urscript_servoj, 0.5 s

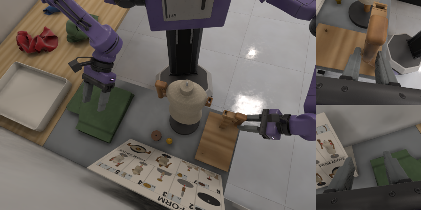R joints 158 56 30 127 41 84 71, 532 -327 1038, 67 -37 -65, -49 -87 0, 58. L joints 93 46 70 67 122 93 -129, 559 202 878, -23 -72 -66, -95 31 0, 30. Torso joints 684. Base. Camera 757 -38 1559, -38 -12 -92, -3 99 -12
servoj([2.7529, 0.9705, 0.5201, 2.2242, 0.7175, 1.4668, 1.2386]) # right
rq_move(99) # right
servoj([1.6259, 0.7956, 1.2142, 1.1725, 2.1259, 1.6296, -2.2468]) # left
rq_move(174) # left
set_torso([0.684])
set_base([0.000, 0.000, 0.0000])

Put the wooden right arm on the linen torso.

servoj([1.6145, 0.7953, 1.2183, 1.1931, 2.1326, 1.5974, -2.2276]) # left
set_base([0.000, 0.000, -0.0002])
